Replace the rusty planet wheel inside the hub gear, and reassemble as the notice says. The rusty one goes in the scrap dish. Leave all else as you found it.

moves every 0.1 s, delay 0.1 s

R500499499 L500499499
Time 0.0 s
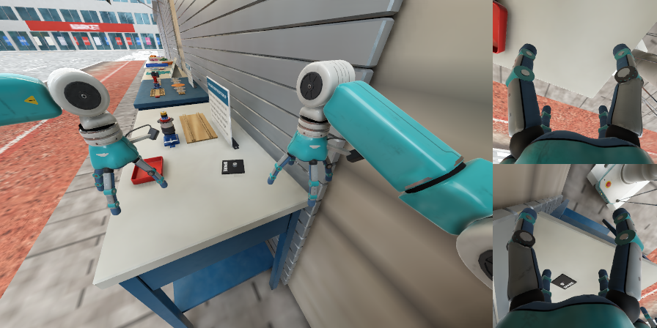C537 R535567327500600500400500493126t500427623i572500623m500572623r428500623e571536268 L434570325501600500600499507126t500573623i573500623m500427623r427500623e389509268 E496536

B500500502
B500500506
B499500513
L500498499 B499500521
B499501528
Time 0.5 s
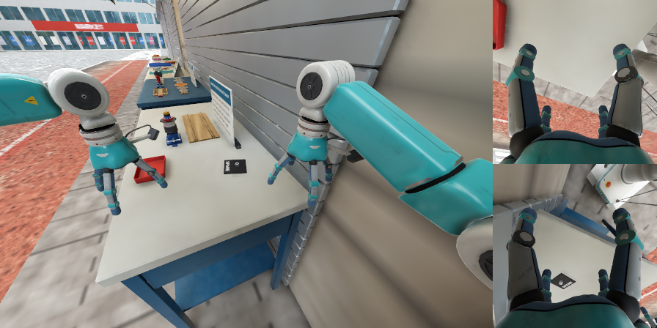C537 R535567327500600500400500493126t500427623i572500623m500572623r428500623e571536267 L434570324501600500600499507126t500573623i573500623m500427623r427500623e389509267 E496536

R499498499 L499498498 B499502533
B499503538
B498504544
B498505549
B498507556
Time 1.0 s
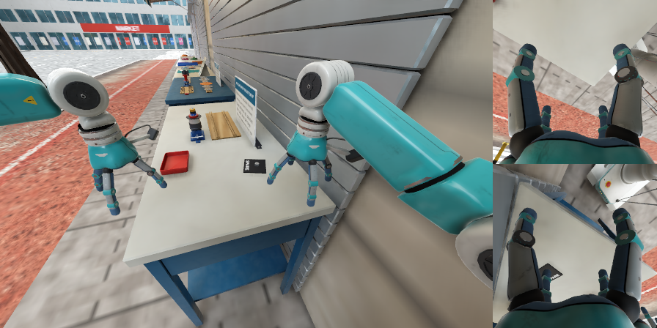C537 R535567328500600500400500493126t500427623i572500623m500572623r428500623e570536268 L434570324501600500600499507126t500573623i573500623m500427623r427500623e389509268 E496536

B498509560
R499499501 B497510564
R499499500 L499499500 B496512568
B496514572
B496517577
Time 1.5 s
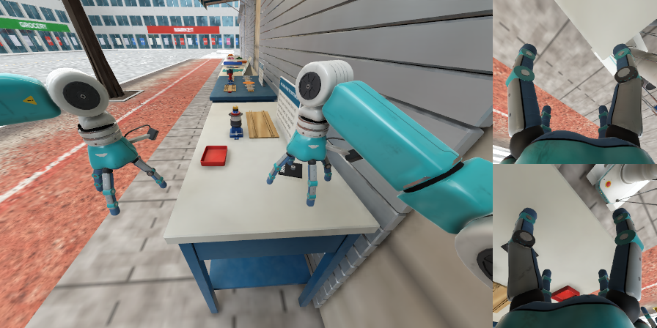C536 R534567328500600500400500493126t500427623i572500623m500572623r428500623e571536267 L433570325501600500600499507126t500573623i573500623m500427623r427500623e390509271 E496536

B496519580
R499499500 B497522581
L500499499 B497524585
B498527585
B499530588
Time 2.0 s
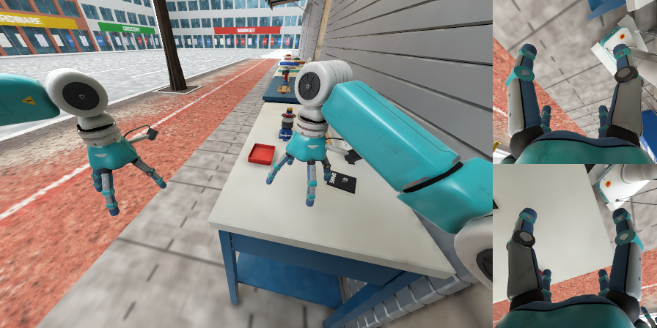C536 R534567328500600500400500493126t500427623i572500623m500572623r428500623e571536267 L433570324501600500600499507126t500573623i573500623m500427623r427500623e390509271 E496536

L499499499 B500532592
B502535587
B502537583
B503540575
B503543564
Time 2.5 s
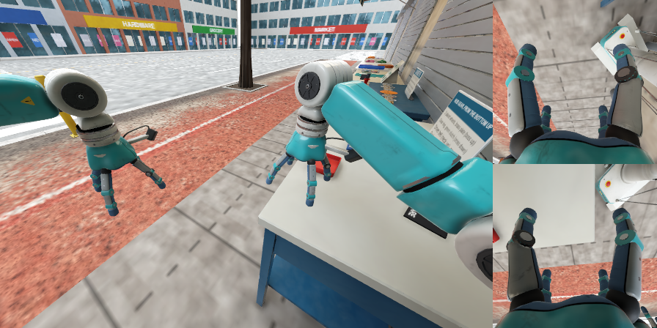C536 R534567328500600500400500493126t500427623i572500623m500572623r428500623e571536266 L433570324501600500600499507126t500573623i573500623m500427623r427500623e390509270 E496536

B502546563
L500499501 B501548558
R500498499 L500499499 B500500495
B502498476
R500499501 B502496468
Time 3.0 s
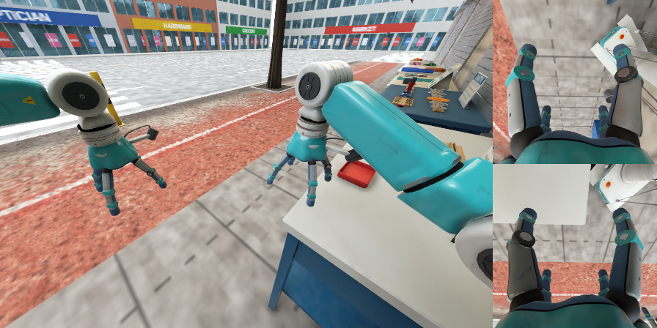C536 R534567328500600500400500493126t500427623i572500623m500572623r428500623e570536271 L433570324501600500600499507126t500573623i573500623m500427623r427500623e388509266 E496536

hold
R499498498
hold
R500498498
hold
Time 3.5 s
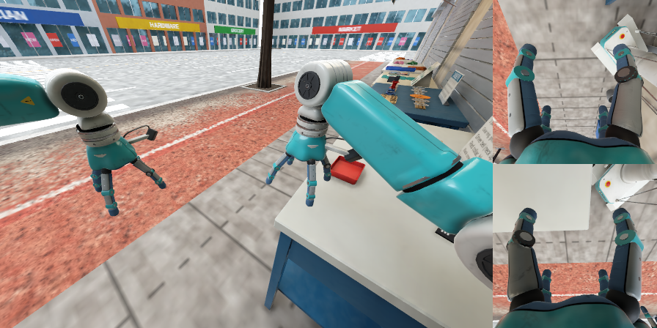C536 R534567327500600500400500493126t500427623i572500623m500572623r428500623e570536268 L433570324501600500600499507126t500573623i573500623m500427623r427500623e388509268 E496536

L500499500
hold
hold
hold
B500500500
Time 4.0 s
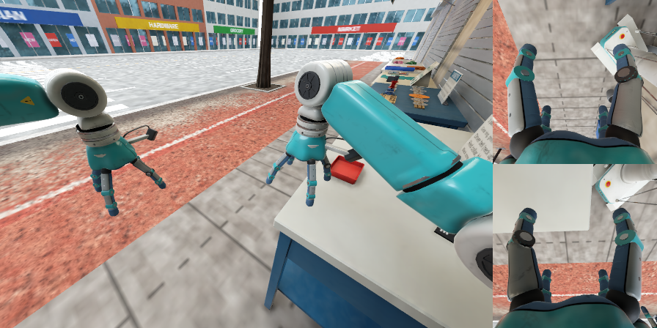C536 R534567328500600500400500493126t500427623i572500623m500572623r428500623e570536269 L433570324501600500600499507126t500573623i573500623m500427623r427500623e388509267 E496536

hold
hold
hold
hold
hold
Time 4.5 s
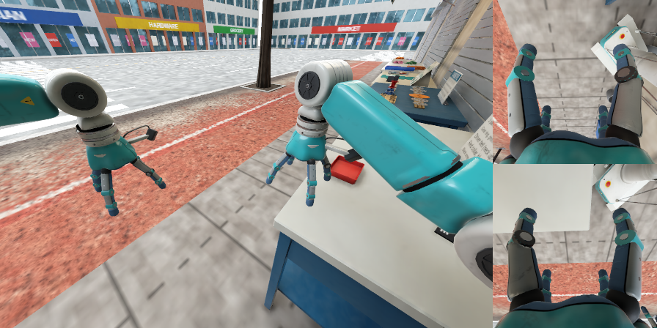C537 R534567328500600500400500493126t500427623i572500623m500572623r428500623e570536268 L433570324501600500600499507126t500573623i573500623m500427623r427500623e388509267 E496536

B500500498
B500500494
B500500491
B500500491
B501500501
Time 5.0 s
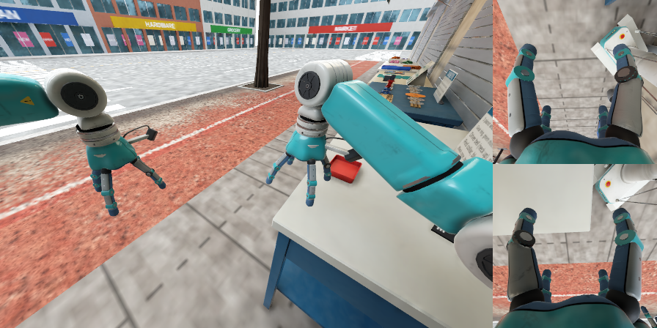C537 R534567327500600500400500493126t500427623i572500623m500572623r428500623e570536268 L433570324501600500600499507126t500573623i573500623m500427623r427500623e388509267 E496536

B508500503
B521500500
B530500499
B528501503
B517501505
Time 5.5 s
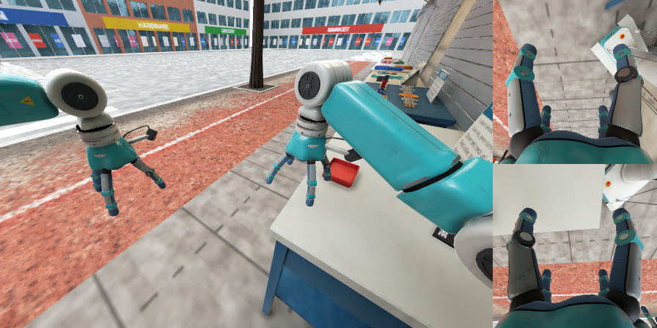C537 R534567327500600500400500493126t500427623i572500623m500572623r428500623e570536266 L433570324501600500600500507126t500573623i573500623m500427623r427500623e388508265 E496536

B506501509
B501501512
B500502515
B500502525
R498501505 B500502535
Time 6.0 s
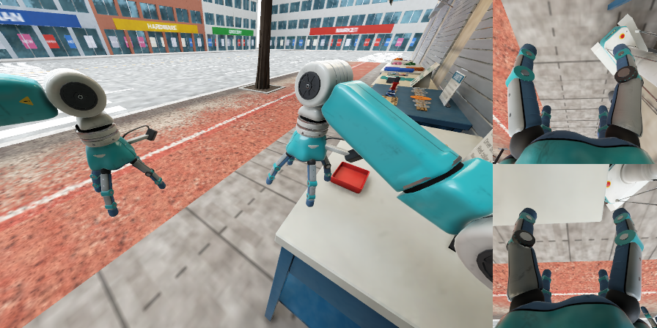C536 R534567328500600501400500493126t500427623i572500623m500572623r428500623e570536268 L433570324500600500600499507126t500573623i573500623m500427623r427500623e388509269 E496536

L499499499 B500502544
B500504548
R500498498 B500506554
L499500501 B500508562
L498500501 B501509570
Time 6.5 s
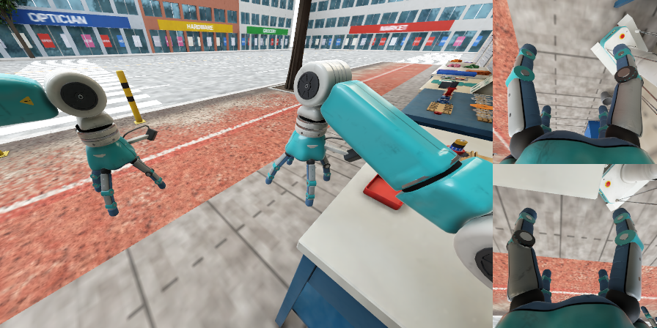C536 R534567328500600500400500493126t500427623i572500623m500572623r428500623e571536267 L433570324501600500600499507126t500573623i573500623m500427623r427500623e389509270 E496536

B501511573
B500514571
R500499501 B499516572
B499519577
R499499500 L499499499 B499521580
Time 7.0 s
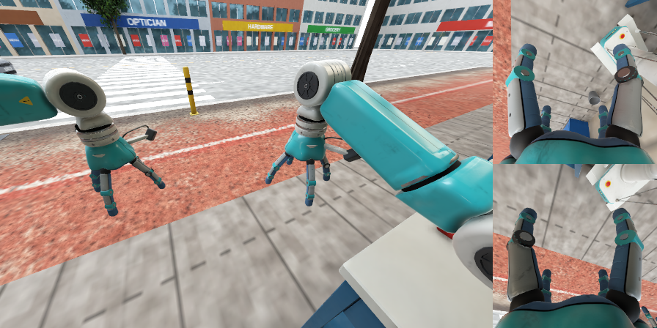C536 R533567328500600500400500493126t500427623i572500623m500572623r428500623e571536266 L433570324501600500600499507126t500573623i573500623m500427623r427500623e389509271 E496536

B499524576
L500499500 B498527573
B498530569
B498533568
B498536564
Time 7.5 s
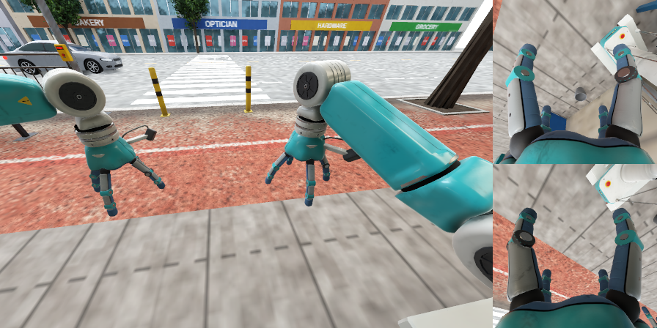C536 R533567328500600500400500493126t500427623i572500623m500572623r428500623e571536266 L432570324501600500600499507126t500573623i573500623m500427623r427500623e389509271 E496536

R499499500 B498539553
B497541548
B497543548
B498545552
B500546553
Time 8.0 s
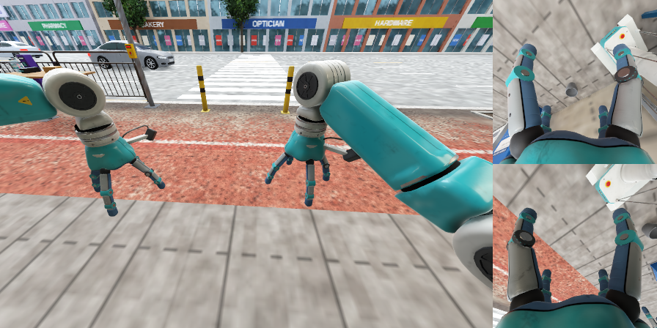C537 R533567328500600500400500493126t500427623i572500623m500572623r428500623e570536267 L432570324501600500600499507126t500573623i573500623m500427623r427500623e388509269 E496536

B502548542
B503550530
L501499501 B505551519
B505552509
R500498498 L499499499 B506553492
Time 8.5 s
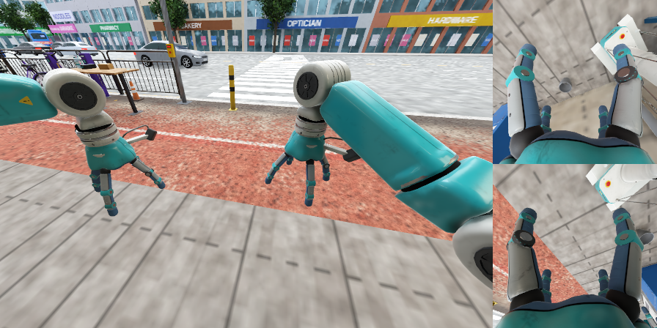C536 R533567328500600500400500493126t500427623i572500623m500572623r428500623e570536268 L432570324500600500600500507126t500573623i573500623m500427623r427500623e388509268 E496536

B508553485
B512553486
L499499500 B516553471
L500499501 B520552460
R501499500 B524552449
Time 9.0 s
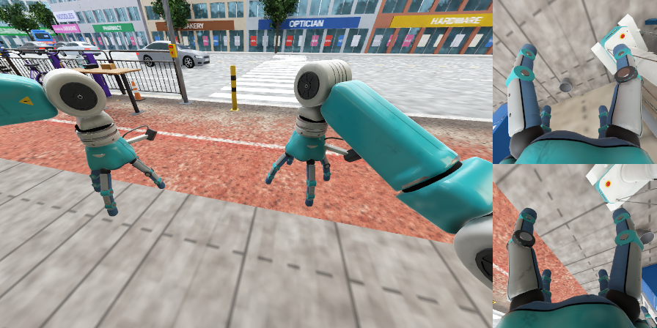C537 R534567327500600500400500493126t500427623i572500623m500572623r428500623e570536268 L433570324501600500600499507126t500573623i573500623m500427623r427500623e388508266 E496536

R502499499 L502498500 B528550442
B531548437
R500499500 B535546432
L500500501 B539544426
B543542421
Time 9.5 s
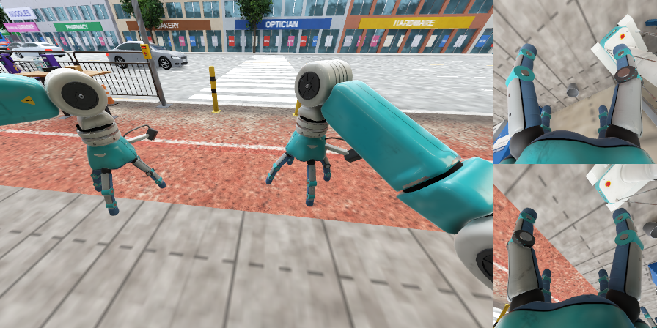C536 R534567328500600500400500493126t500427623i572500623m500572623r428500623e569536268 L433570324501600500600499507126t500573623i573500623m500427623r427500623e388509264 E496536

B547539417
R501499500 L501499500 B551536413
B553534410
B557531405
B560527402
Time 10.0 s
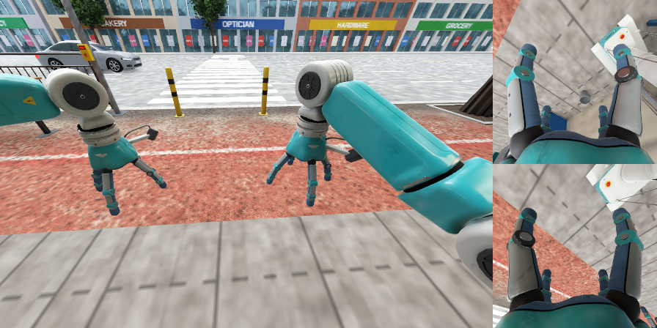C536 R534567328500600500400500493126t500427623i572500623m500572623r428500623e569536268 L433570325501600500600499507126t500573623i573500623m500427623r427500623e388509263 E496536

B562523397
R501500501 L501499502500501500500 B562520394
B563516393
R501498499 L501499499 B565512393
B565508390
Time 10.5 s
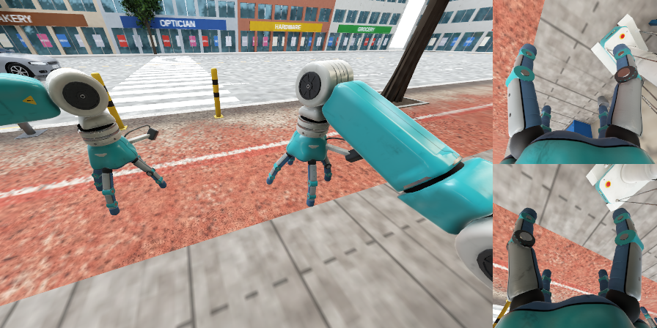C536 R534567327500600500400500493126t500427623i572500623m500572623r428500623e569536267 L433570325501600500600499506126t500573623i573500623m500427623r427500623e388509262 E496536

R501499500500501500500 B567503387
R501499500 B567499386
B568494390
B569490398
B570488407
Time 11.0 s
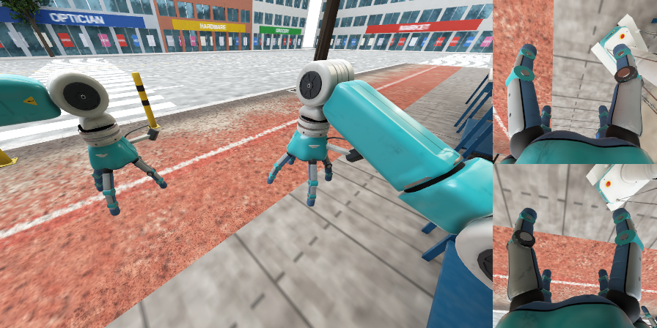C536 R535567327500600500400500494126t500427623i572500623m500572623r428500623e569536267 L434570325501600500600499506126t500573623i573500623m500427623r427500623e387509260 E496536

L501498499 B572485418
B572483430
B571482437
R500499500 B570480439
B570478441
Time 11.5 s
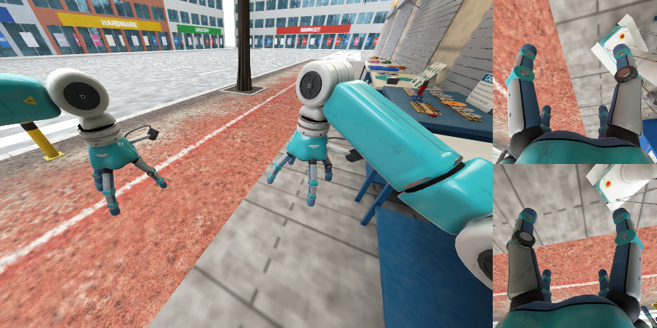C536 R535567327500600500400500494126t500427623i572500623m500572623r428500623e569536267 L434570324501600500600499506126t500573623i573500623m500427623r427500623e388509260 E496536

B569476441
B567475440
B566473442
B563472447
R500499499500499500500 L500499499 B560470450
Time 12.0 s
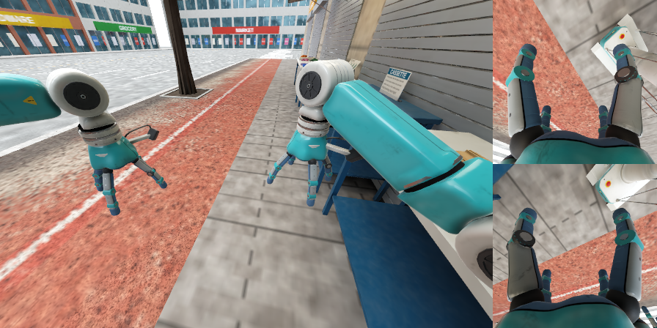C537 R535567328500600500400500494126t500427623i572500623m500572623r428500623e569536267 L434570324501600500600499506126t500573623i573500623m500427623r427500623e388509261 E496536

L500499499500499500500 B558468452
B555467455
B552466458
B549464462
R500499500 B545462467
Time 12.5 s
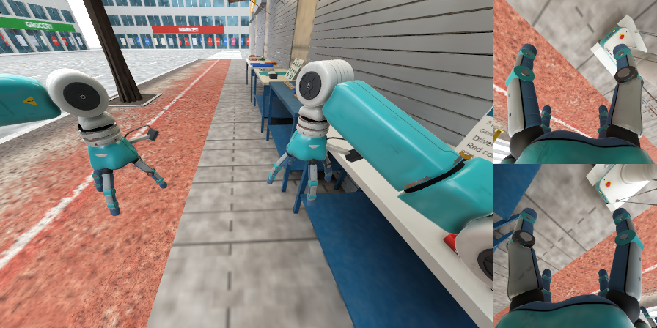C536 R534567327500600500400500493126t500427623i572500623m500572623r428500623e570536267 L433570324501600500600499507126t500573623i573500623m500427623r427500623e388509262 E496536

B541461471
B538460474
L500498498 B534458479
B531457485
B529456489
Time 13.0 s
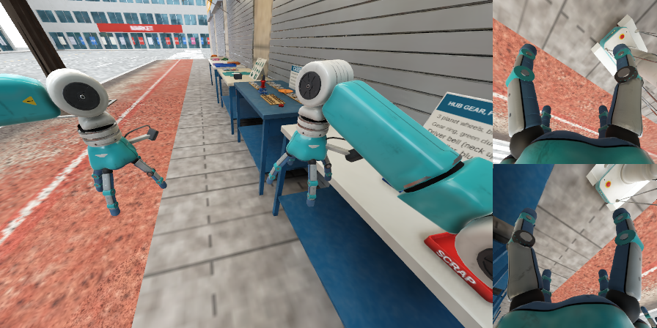C537 R534567327500600500400500493126t500427623i572500623m500572623r428500623e570536267 L433570324501600500600499507126t500573623i573500623m500427623r427500623e388509264 E496536

B526455493
B523454498
R500498498 B521453503
B517453508
B513452513
